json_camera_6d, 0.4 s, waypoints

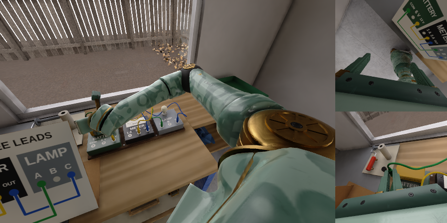R -314 43 517, -70 9 71, 66 -32 69, 10. L -505 195 61, 5 78 62, 62 -52 59, 110. Base. Head -52 41. Camera 521, 0 -76 -65
{"right": {"position": [-0.314, 0.043, 0.517], "rotation": [-0.283, -0.945, -0.165, 0.656, -0.316, 0.686], "gripper": 0.010}, "left": {"position": [-0.505, 0.195, 0.061], "rotation": [-0.785, -0.354, 0.508, 0.617, -0.515, 0.595], "gripper": 0.110}, "base": [0.000, 0.000, 0.000], "head": [-0.903, 0.713]}

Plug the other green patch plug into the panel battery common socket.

{"right": {"position": [-0.302, 0.087, 0.516], "rotation": [-0.393, -0.846, -0.360, 0.508, -0.526, 0.682], "gripper": 0.000}, "left": {"position": [-0.505, 0.196, 0.061], "rotation": [-0.785, -0.354, 0.508, 0.617, -0.515, 0.595], "gripper": 0.110}, "base": [0.000, 0.000, 0.000], "head": [-0.903, 0.713]}
